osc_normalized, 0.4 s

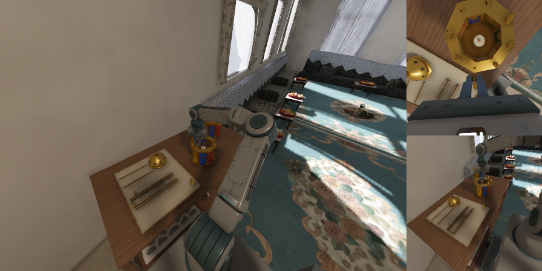R 481 -294 227, 0 0 -100, -79 -61 0, 11. Base. Camera -13 121 795, 58 -54 -61, -68 -74 1

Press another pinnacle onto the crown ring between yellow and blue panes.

[0.009, -0.036, -0.022, -0.004, 0.013, 0.001, 1.00, 0.000, 0.000, 0.000]
